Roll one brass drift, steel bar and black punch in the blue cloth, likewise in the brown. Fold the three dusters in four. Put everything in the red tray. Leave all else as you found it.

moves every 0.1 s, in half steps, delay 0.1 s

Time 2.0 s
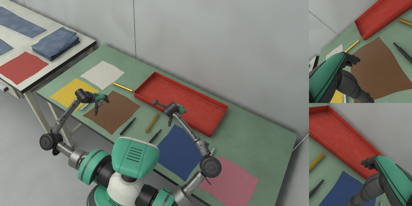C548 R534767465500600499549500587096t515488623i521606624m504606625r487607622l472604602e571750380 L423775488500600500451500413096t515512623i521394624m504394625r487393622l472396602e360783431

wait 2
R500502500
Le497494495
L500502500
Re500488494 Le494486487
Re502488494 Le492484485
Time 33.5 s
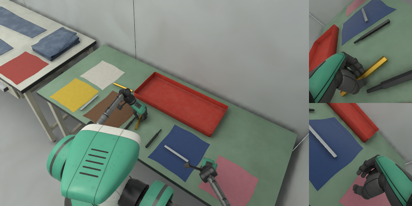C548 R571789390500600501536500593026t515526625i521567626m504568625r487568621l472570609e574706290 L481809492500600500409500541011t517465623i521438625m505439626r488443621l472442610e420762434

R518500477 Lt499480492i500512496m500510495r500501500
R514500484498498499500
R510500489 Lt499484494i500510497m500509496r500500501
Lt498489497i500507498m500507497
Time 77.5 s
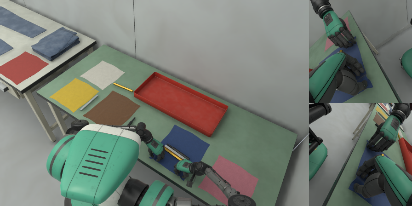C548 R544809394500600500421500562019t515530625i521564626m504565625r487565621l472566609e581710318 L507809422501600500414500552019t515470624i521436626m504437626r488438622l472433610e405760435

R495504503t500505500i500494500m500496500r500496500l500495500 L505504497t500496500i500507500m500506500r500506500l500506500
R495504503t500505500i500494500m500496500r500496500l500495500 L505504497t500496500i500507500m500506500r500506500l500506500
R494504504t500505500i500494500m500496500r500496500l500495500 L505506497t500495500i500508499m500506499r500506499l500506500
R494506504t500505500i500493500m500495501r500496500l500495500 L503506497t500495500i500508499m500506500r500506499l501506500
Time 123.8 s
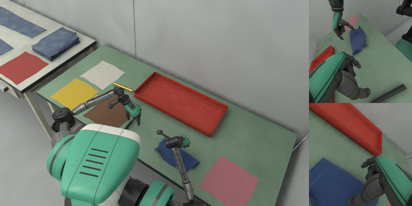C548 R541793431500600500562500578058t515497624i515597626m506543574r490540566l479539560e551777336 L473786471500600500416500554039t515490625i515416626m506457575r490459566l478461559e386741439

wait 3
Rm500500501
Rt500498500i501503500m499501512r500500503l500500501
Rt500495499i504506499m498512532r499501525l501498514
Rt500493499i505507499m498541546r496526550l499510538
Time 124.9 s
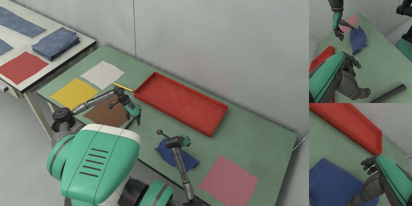C548 R541794431500600500562500578096t515488623i521604625m504598626r487596623l472588609e551777336 L473786471500600500416500554039t515490625i515416626m506457575r490459566l478461559e386741439

Rr500507499l501509495
R500500500t500505501i500497500m500492499r500496499l501495502
R500504500t500511501i500491500m500488500r500489500l500495502
R500512500t500508501m500488500r500489500l500495502
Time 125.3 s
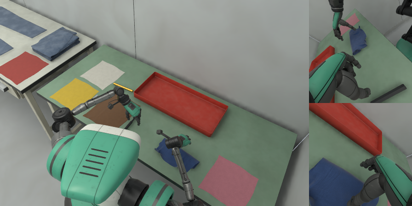C548 R541794432500600500562500578093t515491624i520598627m504600625r487600622l473595607e551777336 L473786471500600500416500554039t515490625i515416626m506457575r490459566l478461559e386741439

R500518500t500506500i501495498r500496500
R500522500t500505500i501500499r500498500
R501522503t500505500m500499500l499503499
R501522503t500513501i500495501m500496500
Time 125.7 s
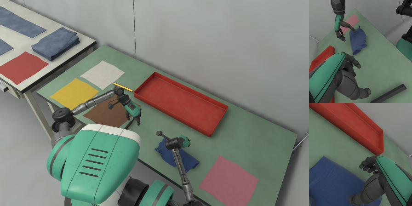C548 R541797432500600500562500578076t515501624i521592625m504592625r487593622l474590609e550777335 L473786471500600500416500554039t515490625i515416626m506457575r490459566l478461559e386741439

R500522500t500501500i500499500m500499500
R500522500m500501500
R500522500
R500522500
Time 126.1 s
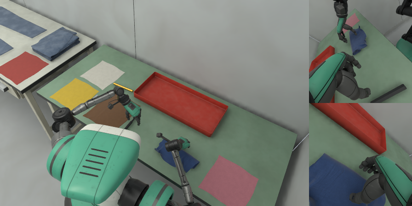C548 R541802432500600500562500578072t515504624i521591625m504591625r487592622l473592608e549778334 L473786471500600500416500554039t515490625i515416626m506457575r490459566l478461559e386741439

R500522500
R500522500
R500522500e504500495
R501520498
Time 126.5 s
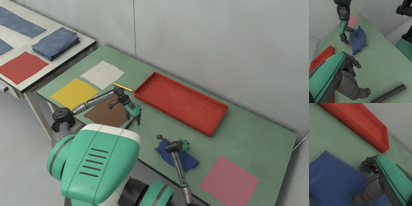C548 R541807432500600500562500578074t515503624i521591625m504591625r487592622l473592608e549779332 L473786471500600500416500554039t515490625i515416626m506457575r490459566l478461559e386741439

R500514500
R500508500
hold
hold
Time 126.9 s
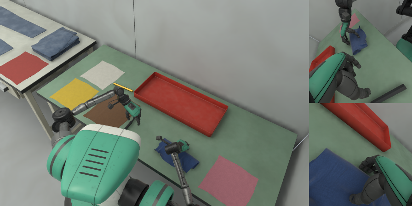C548 R541809432500600500562500578074t515502624i521591625m504591625r487592622l473592608e549779332 L473786471500600500416500554039t515490625i515416626m506457575r490459566l478461559e386741439

Rt500504500i500497500m500497500r500498500l500497501
Rt500506500i500495500m500495500r500496500l500495501
R501504498i500495500m500495500r500496500l500495501
Rt501506500i500495500m500495500r500496500l499499499
Rt501506500i500495500m500495500r500496500l499502499
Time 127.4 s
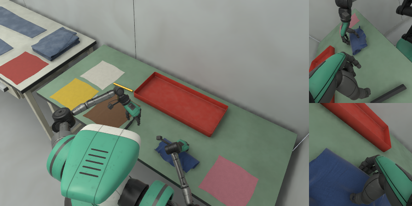C548 R541809432500600500562500578067t514505624i521587625m504588625r487589622l474584611e549779332 L473786471500600500416500554039t515490625i515416626m506457575r490459566l478461559e386741439

Rt500506500i500495500m500495500r500495500l499503498
R500506500t500506500i500495500m500495500r500495500l499503498
Rt500506500i500495500m500495500r500495500l499503498
Ri500495500m500495500r500495500l499508498
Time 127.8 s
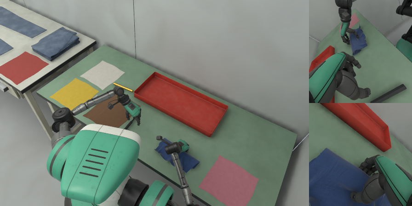C548 R541809432500600500562500578058t514509624i521582625m504582625r487583622l473582611e549779332 L473786471500600500416500554039t515490625i515416626m506457575r490459566l478461559e386741439

Rt501506501i500495500m500495500r500495500
Rt501506501i500495500m500495500r500495500
Ri500495500m500495500r500494500
R501506498t501505500i500495500m500495500r500494500
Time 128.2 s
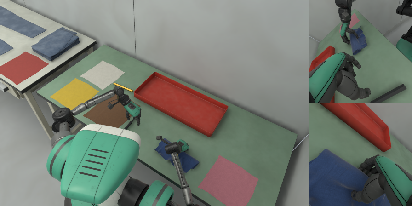C548 R541809432500600500562500578052t514511624i521578625m504578625r487577622l472590609e549779332 L473786471500600500416500554039t515490625i515416626m506457575r490459566l478461559e386741439

Rt501500500i500495500m500495500r500494499
Ri500494500m500494500r500494499
Ri500494500m500494500r500494499
Rt500501500i500493500m500494500r500495500
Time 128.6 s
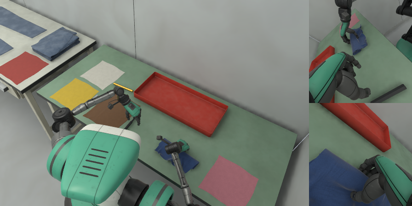C548 R541809432500600500562500578051t515509625i521575626m504575626r487573622l472590609e549779332 L473786471500600500416500554039t515490625i515416626m506457575r490459566l478461559e386741439

Rt500501500i500492499m500493499r500495500
Rt500501500i500491499m500493499r500495500
Rm500493499r500494500
Rt500502500i500492499m500493499r500494500
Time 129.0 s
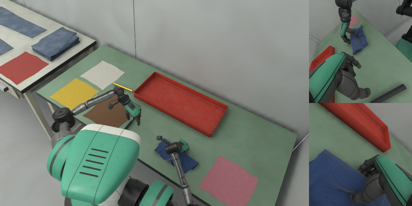C548 R541809432500600501562499578051t515505624i521571626m504571626r487569622l472590609e549779332 L473786471500600500416500554039t515490625i515416626m506457575r490459566l478461559e386741439

Ri500492499m500493499r500494499
Rt500503500i500492499r500493499
Rm500493499r500493499
Rt499504500i499492499
